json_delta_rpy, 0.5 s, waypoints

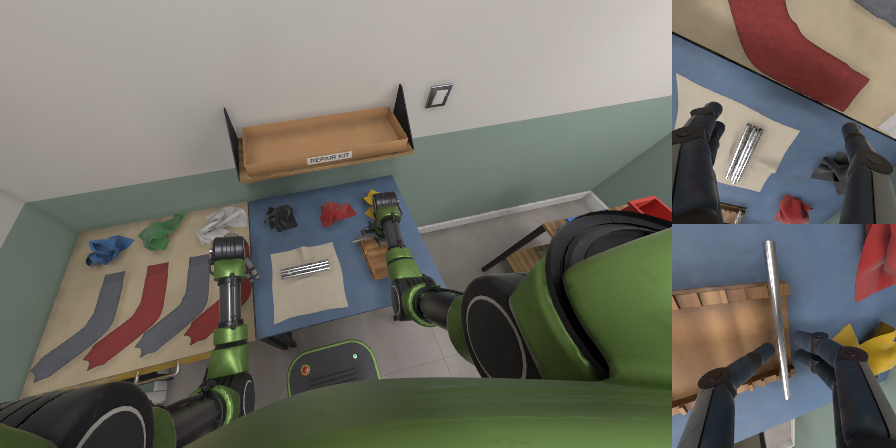R 551 -296 830, 34 1 -94, 94 6 34, 20, tips 0 -19 145, 12 18 147, -12 18 147. L 510 220 913, 0 0 -100, 94 35 0, 126, tips 0 75 145, 12 -74 147, -12 -74 147. Base. Camera 100 -17 1730, 51 -12 -85, -23 -97 0

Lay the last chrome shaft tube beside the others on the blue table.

{"right": {"position": {"x": 1.2, "y": -1.2, "z": -16.2}, "rotation": {"roll": -0.4, "pitch": 0.7, "yaw": 0.1}, "thumb": {"thumb_x": 0.0, "thumb_y": -0.3, "thumb_z": 0.2}, "index": {"index_x": 0.0, "index_y": 0.2, "index_z": 0.0}, "middle": {"middle_x": 0.0, "middle_y": -0.3, "middle_z": 0.0}}, "left": {"position": {"x": 0.1, "y": 0.7, "z": 0.3}}, "base": {"forward": 0.5, "left": -0.5, "turn_left": 0.0}}
